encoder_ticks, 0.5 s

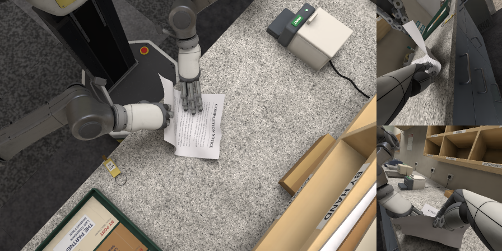R joints 11 57 -54 141 16 -41 54, 416 -97 134, 1 45 -89, 81 51 27, 0, tips 17 43 136, 20 55 136, 7 48 68, -11 47 60. L joints 56 40 -120 125 -15 -68 81, 385 59 -12, 23 15 -96, -61 80 -2, 39, tips 30 -104 101, 29 -154 105, 4 -166 110, -19 -156 106. Torso joints 850. Camera 623 -233 953, -15 17 -97, 75 66 -1
2177,2697,1439,3655,2231,1581,2667,0,17,43,136,20,55,136,7,48,68,-11,47,60,2687,2505,678,3476,1875,1272,2971,39,30,-104,101,29,-154,105,4,-166,110,-19,-156,106,850

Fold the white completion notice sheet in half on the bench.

2145,2696,1449,3649,2205,1615,2657,0,19,61,130,20,41,130,7,48,67,-11,47,60,2691,2500,676,3473,1888,1271,2965,42,29,-101,105,30,-153,107,5,-165,110,-19,-156,106,849
